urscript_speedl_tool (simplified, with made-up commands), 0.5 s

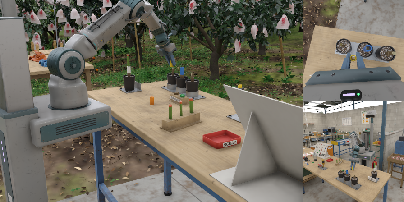R 107 314 1875, 36 89 30, 66 -1 -75, 17. Base. Camera 480, -1 27 96, 100 2 0

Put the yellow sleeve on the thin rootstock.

speedl(in_tool([0.032, -0.073, 0.012, 0.05, 0.00, -0.10]), a=5)
rq_move(223)
set_base([0.000, 0.000, 0.000])
